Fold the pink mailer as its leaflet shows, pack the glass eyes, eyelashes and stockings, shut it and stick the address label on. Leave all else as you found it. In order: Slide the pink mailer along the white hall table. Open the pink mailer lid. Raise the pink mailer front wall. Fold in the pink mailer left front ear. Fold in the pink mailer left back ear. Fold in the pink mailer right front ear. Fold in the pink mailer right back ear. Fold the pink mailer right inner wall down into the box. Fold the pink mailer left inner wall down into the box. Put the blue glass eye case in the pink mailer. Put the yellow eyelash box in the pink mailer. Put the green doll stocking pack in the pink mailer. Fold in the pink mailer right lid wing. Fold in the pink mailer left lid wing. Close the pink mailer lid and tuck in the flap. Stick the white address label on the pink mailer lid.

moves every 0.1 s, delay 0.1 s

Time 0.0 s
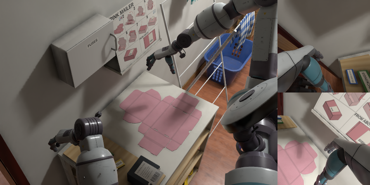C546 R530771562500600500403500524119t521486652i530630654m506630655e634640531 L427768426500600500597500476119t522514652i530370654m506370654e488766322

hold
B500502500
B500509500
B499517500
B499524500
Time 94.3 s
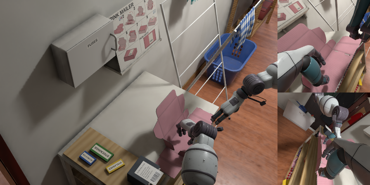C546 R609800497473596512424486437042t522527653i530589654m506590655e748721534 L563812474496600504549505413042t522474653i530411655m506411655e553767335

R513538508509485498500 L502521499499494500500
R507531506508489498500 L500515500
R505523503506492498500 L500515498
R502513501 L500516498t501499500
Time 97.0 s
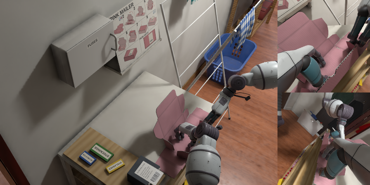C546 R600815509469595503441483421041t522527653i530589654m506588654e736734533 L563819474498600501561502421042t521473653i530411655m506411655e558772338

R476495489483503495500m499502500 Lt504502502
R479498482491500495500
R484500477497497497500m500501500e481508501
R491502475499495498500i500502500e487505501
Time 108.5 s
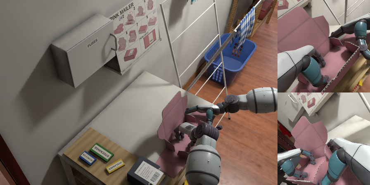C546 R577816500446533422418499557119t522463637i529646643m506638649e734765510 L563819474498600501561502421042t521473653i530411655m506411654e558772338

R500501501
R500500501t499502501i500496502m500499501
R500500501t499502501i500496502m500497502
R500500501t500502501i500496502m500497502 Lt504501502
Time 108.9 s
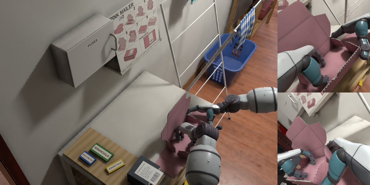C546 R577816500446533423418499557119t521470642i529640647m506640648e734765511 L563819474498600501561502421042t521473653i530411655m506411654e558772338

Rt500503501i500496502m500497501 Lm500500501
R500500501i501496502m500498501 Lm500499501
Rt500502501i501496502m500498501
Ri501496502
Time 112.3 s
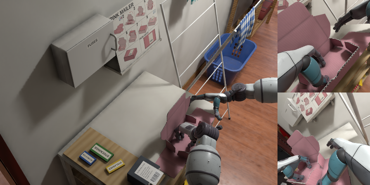C546 R588808516446533422418499557119t521462635i530654636m506654637e742757514 L563819474498600501561502421042t521473653i530411655m506411655e558772338

hold
Rt500502503i498497504m500491503 Lt504501502
Rt503508509i495489510m500457505
Rt499516513i493481514m501418484
Rt501519512i494481511m502419463
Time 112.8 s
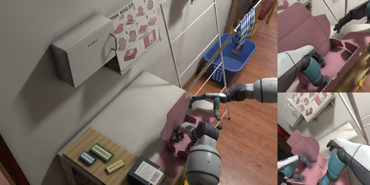C546 R588808516446533422418499557119t523467641i527648643m506624643e742757514 L563819474498600501561502421042t521473653i530411655m506411655e558772338

Rt499516508i496485507m502450457
Rt501509504
hold
Rt499501501m501498493
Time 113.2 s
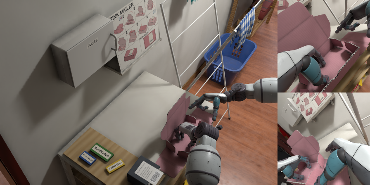C546 R588808516446533422418499557087t522486652i521630652m508556598e742757514 L563819474498600501561502421042t521473654i530411655m506411655e558772338

Rt499507502i500498501 Lt504502500
R500500501502499500500t499511502i500495502
R502499502506498500500t500513501i500492502
R504498503511495500500t500510500i500490501
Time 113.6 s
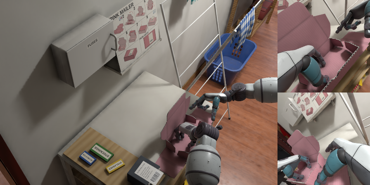C546 R588808516447535423417497556077t521493653i521626654m509555593e742756515 L563819474498600501561502421042t521473653i530411655m506411655e558772338

R505497503514493500500i500491500
R506495503517492500500i500493499
R507494503518492500500t500501498i500493499
R507495503519492500500t500505500i500491500
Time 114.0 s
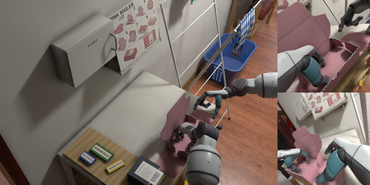C546 R591807517454552428412485545061t521502653i521613655m509555593e743751518 L563819474498600501561502421042t521474653i530411655m506411655e558772338

R507496502519492500500t500509500i500490500 Lt504501501
R507496502518492500500t500511500i500489500e504479513
R507495503518491500500t500510500i500489500
R507495503519491500500t500510500i500489500
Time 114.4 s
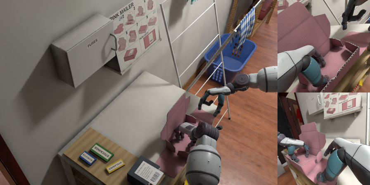C546 R595805518462571441408474529045t521512653i521600655m509555593e745743524 L563819474498600501561502421042t521473653i530411655m506411655e558772338

R507496502519492501500t500510500i501490500 Lt504501502
R507497500518492501500t500510500i501490500
R508498500518491500500t500510500i501489500
R508498500518491500500t500510500i501490500 Lt504501501
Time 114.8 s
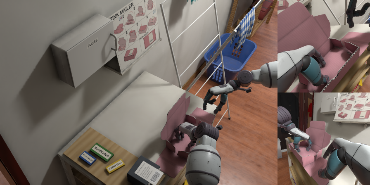C546 R599804519467585459406467508026t521524653i522587655m509555593e748735528 L563819474498600501561502421042t521473654i530411655m506411655e558772338

R508500499518491501500t500510500i500495500
R507502498518491501500t500501499i500497499
R507503497518491501500t501508498i502489498m500500498
R508504495518491501500t500502500i500499500m499500500 Lt504501500
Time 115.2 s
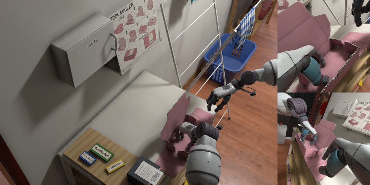C546 R603804519469593480407466486014t521532653i523579654m509555593e750728530 L563819474498600501561502421042t521473654i530411655m506411655e558772338

R509505495518491502500t500503501m500500501
R509506495518491502500t500502501
R509507495518491502500t501506499i501494499m500500499 Lt504501501
R509508493518491502500t500501500i500501500m500499500
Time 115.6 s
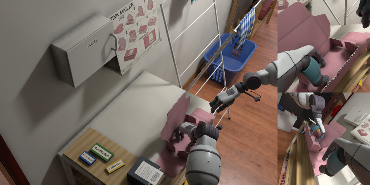C546 R607806517467594503411470465009t522537653i523578655m509555593e752723531 L563819474498600501561502421042t521473653i530411655m506411655e558772338

R509509493518491502500
R509508494518491501500m500500501
R509508494518491501500
R509509494518491502500 Lt504502501
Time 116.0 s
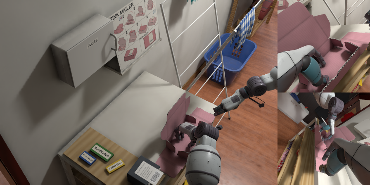C546 R611809515463590524418480446008t522538653i524578655m509554593e755722530 L563819474498600501561502421042t521473653i530411655m506411655e558772338

R509510494518490502500
R509509494518490502500
R509509494518491502500
R509509495517492502500
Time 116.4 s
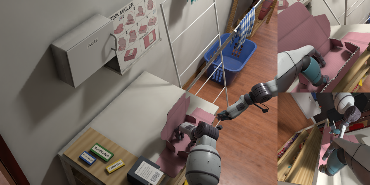C546 R615812513454579542428495431008t522537653i523579655m509554593e759724526 L563819474498600501561502421042t521473653i530411655m506411655e558772338

R508508495515492501500
R506506496512494501500
R503505498508497501500
hold
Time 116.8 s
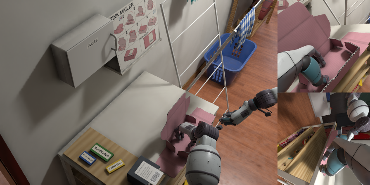C546 R618814511448568552435508424008t522537653i523579655m509554593e763727522 L563819474498600501561502421042t521473653i530411655m506411655e558772338

hold
R499501501500499499500
Lt504502500
hold
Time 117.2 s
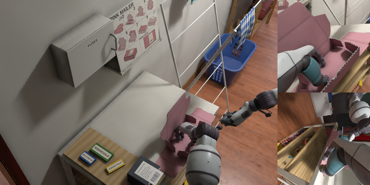C546 R618814511447567553436510424008t522537653i523579655m509554593e764728521 L563819474498600501561502421042t521473653i530411655m506411655e558772338

hold
hold
R499510501501501501500 Lt504501501
R499519501502502502500
R499527501503502502500
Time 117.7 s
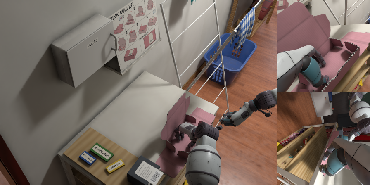C546 R618814511447566553436510424008t522537653i523579655m509554593e764730520 L563819474498600501561502421042t521474652i530411655m506411655e559772338

R497529502504501503500 Lt504501502
R492524505503501502500
R487515509501501501500
R483505512 Lt504501501
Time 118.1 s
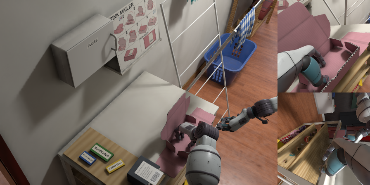C546 R617826512446562557434511426009t522537653i523579655m509554593e764742512 L563819474498600501561502421042t521473653i530411655m506411655e558772338

R483499511
R488490508
R493482504
R494475502
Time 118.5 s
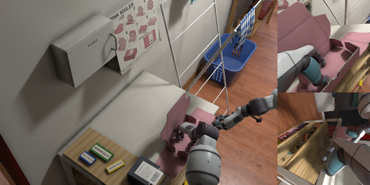C546 R610826516446561558433511426009t522537653i523579655m509554593e759743515 L563819474498600501561502421042t521473653i530411655m506411655e558772338

R492472501500500499500
R489471498499500499500
R487472496499500498500 Lt504502501
R487474492498500498500i499500501
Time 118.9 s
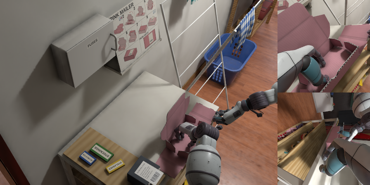C546 R608814515446562557434511426008t522537653i524578654m509554593e758737520 L563819474498600501561503421041t521472653i530411655m506411655e558772338

R487475488
R486478485498500499500 Lt504503501
R484481482498499499500i499501500
R482485480i499502500 Lt504504501
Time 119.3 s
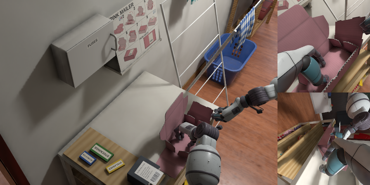C546 R603803510448564556434511426008t522537653i523577655m509554593e754736523 L563819474498600501561503421041t521472653i530411655m506411655e558772338

R481488479498499500500
R482489481498499500500i499503500
R483490483497499499500i499503500 Lt503505501
R483496485495498497500i499504500
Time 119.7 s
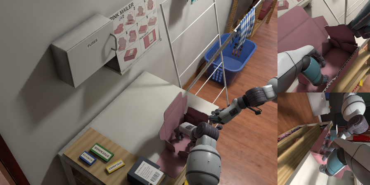C546 R597797501447566554435510424008t522537653i524577655m509554593e748742523 L563819474498600502561503421041t521472653i530411655m506411655e558772338

R483500487491497494500
R484503495486496491500e474496514 Lt504505501
R486504502482495489500i499506501e474488519 Lt504506501
R488505507479494489500e476485519
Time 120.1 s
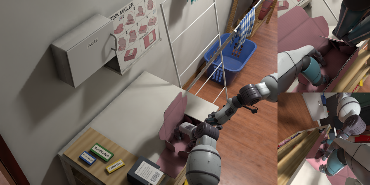C546 R591796495451576543440506421007t522537653i524577654m509554593e738744526 L563819474497600502561503421041t521472653i530411655m506411655e559772338

R490507510478493490500e480495511
R489507512477493492500i499505502e483514497
R489509513474493494500e482531486
R488511514472494496500e479533485
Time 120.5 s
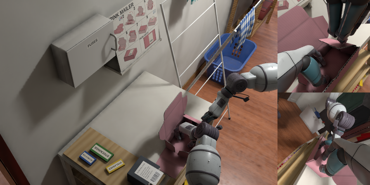C546 R587798497461591512447489416008t522537653i523578654m509554593e730743530 L563819474498600502561503421041t521473653i530411655m506411655e559772338

R487515512474495499500i499504501
R487516510478496502500i499503500
R491514507484497503500
R494510505490499502500i500501500 Lt504506502
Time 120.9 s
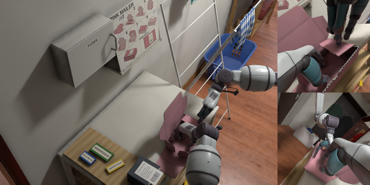C546 R583803500463589474455459421010t522537653i523582656m509554593e721755524 L563819474498600502561503421041t521472653i530411655m506411655e558772338

R496506502495500500500i500499500
Ri500498499
Ri500497499
R499504501i500497499 Lt504507501
